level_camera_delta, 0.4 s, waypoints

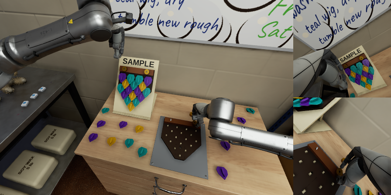R 246 588 438, 2 100 -2, -4 2 100, 16, tips 15 27 134, 17 70 135, 7 48 68, -11 47 60. L -105 273 528, 0 100 0, -9 0 -100, 5, tips 17 -35 122, 19 -66 124, 7 -47 80, -11 -44 71. Base. Camera 636, 0 69 72, 100 0 0

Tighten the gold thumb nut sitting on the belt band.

R501499499500407502501t500501500i500502500m500499506r500497507 L500500500500500500499t500500500i500500500m500500500r500500500 B500500500
